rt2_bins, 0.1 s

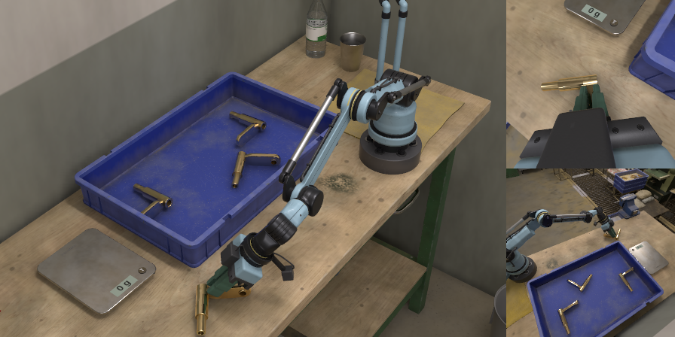R 487 426 37, 63 -8 -78, -4 -100 7, 11. Camera 517 1481 1213, -8 -77 -63, -99 12 -1

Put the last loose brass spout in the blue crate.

0 128 128 136 128 128 128 255
